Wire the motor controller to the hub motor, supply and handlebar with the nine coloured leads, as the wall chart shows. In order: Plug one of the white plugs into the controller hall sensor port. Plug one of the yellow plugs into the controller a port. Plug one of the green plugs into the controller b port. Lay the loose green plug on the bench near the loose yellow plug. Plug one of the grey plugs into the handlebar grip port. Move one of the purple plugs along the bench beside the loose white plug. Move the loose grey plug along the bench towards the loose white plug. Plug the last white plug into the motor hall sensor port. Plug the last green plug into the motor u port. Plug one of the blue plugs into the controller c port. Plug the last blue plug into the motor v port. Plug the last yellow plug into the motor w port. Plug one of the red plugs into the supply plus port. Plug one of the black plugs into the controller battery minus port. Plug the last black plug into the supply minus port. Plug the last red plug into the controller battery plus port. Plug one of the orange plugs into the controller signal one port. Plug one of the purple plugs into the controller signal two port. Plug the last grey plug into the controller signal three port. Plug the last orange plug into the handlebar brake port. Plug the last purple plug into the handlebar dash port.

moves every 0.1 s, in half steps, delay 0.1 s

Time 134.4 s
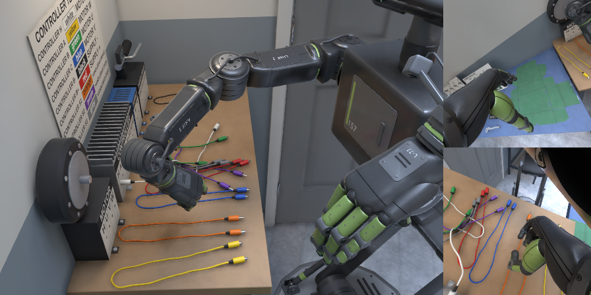C538 R471669418479588541596526494015t517525607i517568607m506543574r490540566l479539560e499614455 L538599333499600501597500526096t515512623i521394624m504394625r487393622l472396602e630577317

R544500465496568488500
R544498465496566488500
R547500465494566488500
R548504463491568489500e480510567
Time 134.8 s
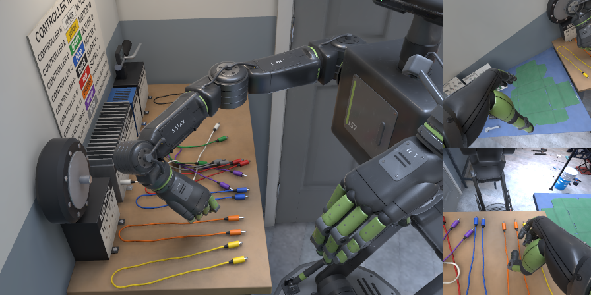C538 R481670409509590543583516447015t517525607i517568607m506543574r490540566l479539560e497618460 L538599334499600501597500526096t515512623i521394624m504394625r487393622l472396602e630577316

R550514464490568490500
R550526464490568490500
R546546469487566491500
R537560475487560494500
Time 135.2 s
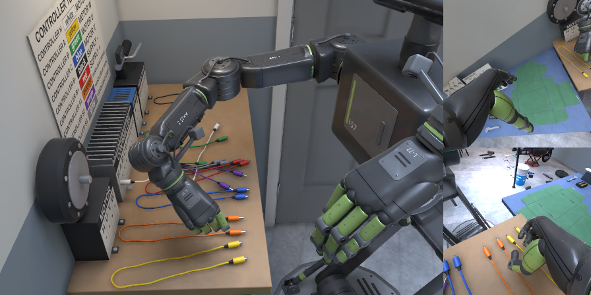C538 R492674400534590526548507413015t517525607i517568607m506543574r490540566l479539560e494623476 L538599334499600501597500526096t515512623i521394624m504394625r487393622l472396602e630577316

R525564486490542497500
R512554494493522500500
R504534501497510500500
hold
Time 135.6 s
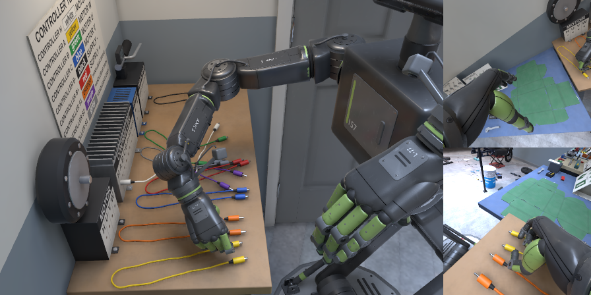C538 R496687396541590511524501403015t517525607i517568607m506543574r490540566l479539560e494629483 L538599334499600501597500526096t515512623i521394624m504394625r487393622l472396602e630577316

hold
hold
R500480503t500505500i500495500
R499460502
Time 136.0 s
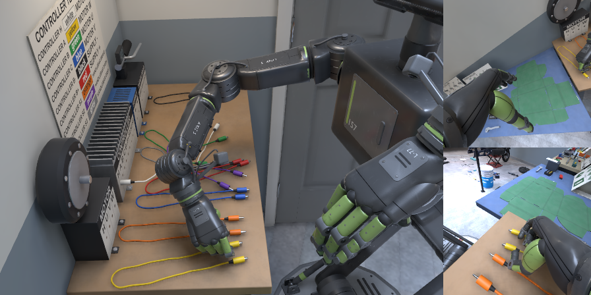C538 R496686396541591511523501403014t517526607i517567608m506543574r490540566l479539560e494629483 L538599334499600501597500526096t515512623i521394624m504394625r487393622l472396602e630577316

R488444499
R480446498i500498500
R478476497t500501500
R480510498t500499499i500498499m500500499
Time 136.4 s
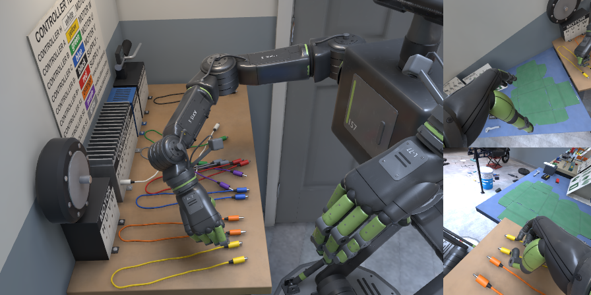C538 R493677396541591510523501403008t517531607i518563608m506543574r490540566l479539560e493624482 L539599334499600501597500526096t515512623i521394624m504394625r487393622l472396602e630577316

R488514499t500504497i501493497m500500497r500501498l500501498
R497504500t500501499i500498499m500501500r500501500l500501500
Rt501505499i501496499m500500499r500500498l500500499
Rt500499502i499503502m500500502r500500501l500500501
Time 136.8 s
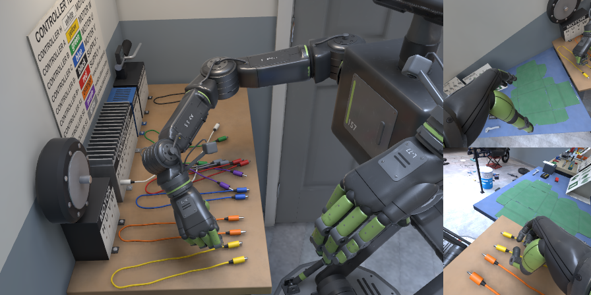C538 R491679395541591511523501403004t517533605i518560606m506544573r490541565l479539559e494626481 L538599334499600501597500526096t515512623i521394624m504394625r487393622l472396602e630577316

R500494503t500492501i499509501
R494478498
R493460493i499506500
R519462477t500498500
